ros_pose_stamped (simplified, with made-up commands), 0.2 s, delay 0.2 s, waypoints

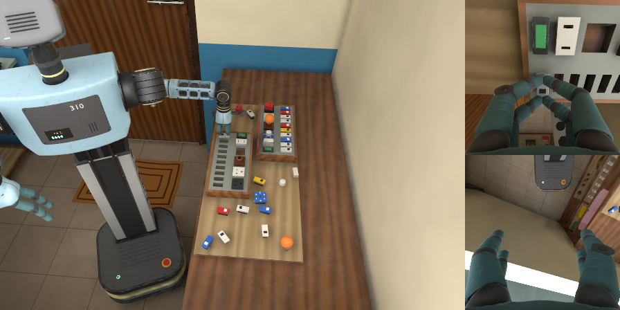R 379 -130 427, 0 0 -100, 0 100 0, 112, tips 19 -66 131, 19 66 131, -19 66 131, -19 -66 131. L -72 507 81, 0 0 -100, 93 -37 0, 0, tips 18 7 129, 19 -6 129, -19 -7 128, -19 6 128. Base. Camera 926 226 1132, -62 20 -76, 30 95 0
right_pose: {position: {x: 0.3791, y: -0.1302, z: 0.4274}, orientation: {x: 0.000, y: -1.000, z: 0.000, w: 0.001}}
right_gripper: {position: 0.1117}
right_thumb: {thumb_x: 0.0186, thumb_y: -0.0659, thumb_z: 0.1311}
right_index: {index_x: 0.0186, index_y: 0.0657, index_z: 0.1312}
right_middle: {middle_x: -0.0186, middle_y: 0.0657, middle_z: 0.1312}
right_ring: {ring_x: -0.0186, ring_y: -0.0657, ring_z: 0.1312}
left_pose: {position: {x: -0.0723, y: 0.5074, z: 0.0814}, orientation: {x: 0.827, y: 0.562, z: 0.000, w: 0.001}}
left_gripper: {position: 0.0000}
left_thumb: {thumb_x: 0.0182, thumb_y: 0.0069, thumb_z: 0.1291}
left_index: {index_x: 0.0186, index_y: -0.0058, index_z: 0.1287}
left_middle: {middle_x: -0.0186, middle_y: -0.0066, middle_z: 0.1284}
left_ring: {ring_x: -0.0186, ring_y: 0.0065, ring_z: 0.1283}
base: {forward: 0.0000, left: 0.0000, turn_left: 0.000}

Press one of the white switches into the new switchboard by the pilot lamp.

right_pose: {position: {x: 0.3792, y: -0.1305, z: 0.4273}, orientation: {x: 0.000, y: -1.000, z: 0.000, w: 0.000}}
left_pose: {position: {x: -0.0720, y: 0.5073, z: 0.0662}, orientation: {x: 0.828, y: 0.561, z: 0.000, w: 0.001}}
left_gripper: {position: 0.0060}
left_thumb: {thumb_x: 0.0182, thumb_y: 0.0111, thumb_z: 0.1310}
left_index: {index_x: 0.0186, index_y: -0.0110, index_z: 0.1308}
left_middle: {middle_x: -0.0186, middle_y: -0.0108, middle_z: 0.1313}
left_ring: {ring_x: -0.0186, ring_y: 0.0107, ring_z: 0.1312}
base: {forward: 0.0000, left: -0.0001, turn_left: -0.001}
